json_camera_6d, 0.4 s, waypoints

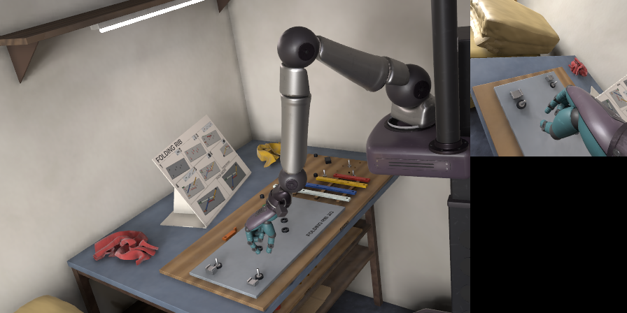R 79 264 1485, 18 90 38, -97 10 22, 6, tips 15 31 124, 15 62 126, 6 43 74, -10 40 66, -21 39 59. Base. Camera 1661, -18 -91 -38
{"arm": {"position": [0.079, 0.264, 1.485], "rotation": [-0.158, 0.414, -0.897, -0.970, 0.105, 0.219], "gripper": 0.006, "thumb": [0.015, 0.031, 0.124], "index": [0.015, 0.062, 0.126], "middle": [0.006, 0.043, 0.074], "ring": [-0.010, 0.040, 0.066], "little": [-0.021, 0.039, 0.059]}, "base": [0.000, 0.000, 0.000]}

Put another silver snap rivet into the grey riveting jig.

{"arm": {"position": [0.150, 0.192, 1.619], "rotation": [-0.312, 0.426, -0.849, -0.932, 0.037, 0.361], "gripper": 0.007, "thumb": [0.015, 0.031, 0.124], "index": [0.015, 0.062, 0.126], "middle": [0.006, 0.043, 0.074], "ring": [-0.010, 0.040, 0.065], "little": [-0.021, 0.039, 0.059]}, "base": [0.000, 0.000, 0.000]}
